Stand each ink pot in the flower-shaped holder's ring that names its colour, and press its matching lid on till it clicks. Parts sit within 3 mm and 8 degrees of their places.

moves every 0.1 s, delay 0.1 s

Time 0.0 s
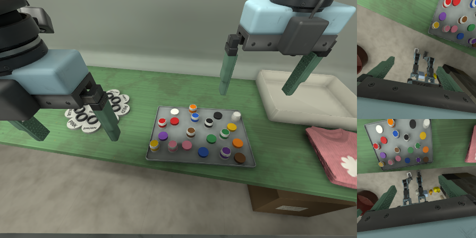C548 R536541305500600500600500500110e606501277 L459549284500600500600500501110e385508272 E500548

hold
B503499494
B509496480
B517493462
B524489447
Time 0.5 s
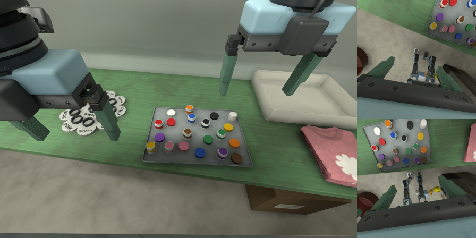C548 R536541305500600500600500499110e605501278 L459549285500600500600500501110e384508271 E500548

B527488440
B527487440
B524489447
B518492460
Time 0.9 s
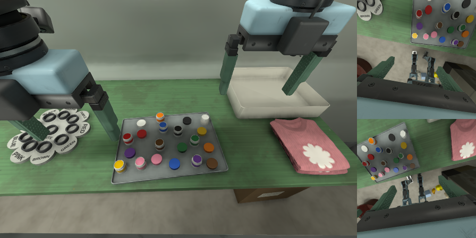C548 R536541305500600500600500500110e604500277 L459549284500600499600500501110e383508268 E500548

B509496478
hold
hold
hold
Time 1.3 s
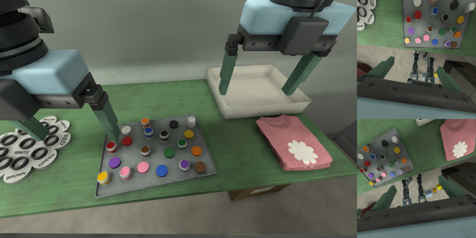C548 R536541305500600500600500500110e606501276 L459549284500600499600500501110e385508272 E500548

hold
hold
hold
hold
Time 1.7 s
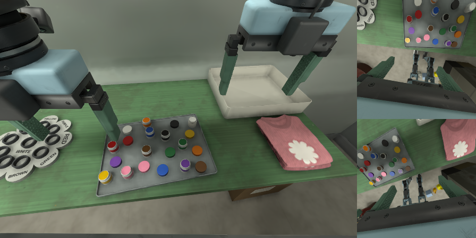C548 R536541305500600500600500500110e606501276 L459549284500600500600500501110e384508272 E500548

hold
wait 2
E510502
E535505
E564509
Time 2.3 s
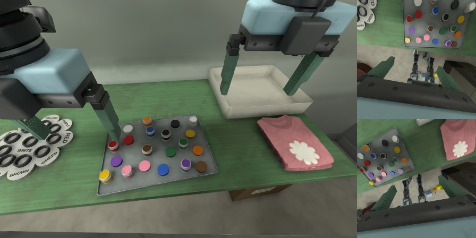C548 R537541305500600500600500498110e607500275 L460549285500600500600500499110e385508275 E501548

E585512
E585513
E563510
hold
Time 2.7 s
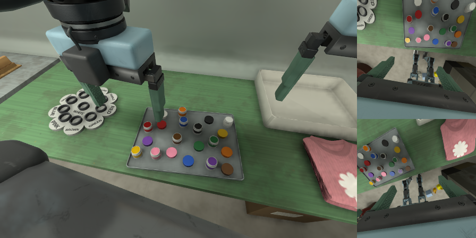C551 R560540289500600500594500465110e616500238 L480548296500600500594500467110e406507310 E520551

hold
hold
hold
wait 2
R503502498 L500505501500500500485
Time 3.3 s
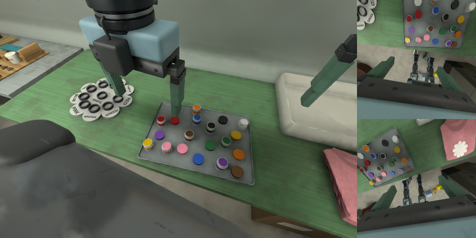C552 R564540285500600500591500458110e616499229 L486548298500600500591500459110e413507318 E525552

R507504496 L501511502500499500470
R513507493 L502520503
R518510490 L503527504500498500477
R523513487 L504536506500498500500e501514506
